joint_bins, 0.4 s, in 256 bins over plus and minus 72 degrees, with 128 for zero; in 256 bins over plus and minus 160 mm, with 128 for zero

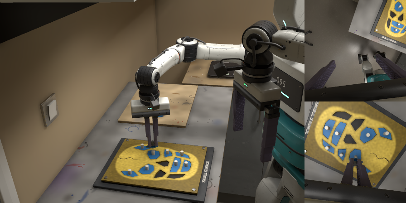R joints 96 28 -92 78 95 -92 -30, 538 -150 73, 0 0 -100, 99 -16 0, 11. L joints 152 45 -122 103 133 -98 49, 374 234 290, 0 0 -100, 0 -100 0, 128. Torso joints 370. Base. Camera 754 873 779, -19 -87 -46, -97 24 -6

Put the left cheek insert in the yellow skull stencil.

126 101 130 110 126 128 102 1 128 128 128 128 128 128 128 255 128 128 128 128
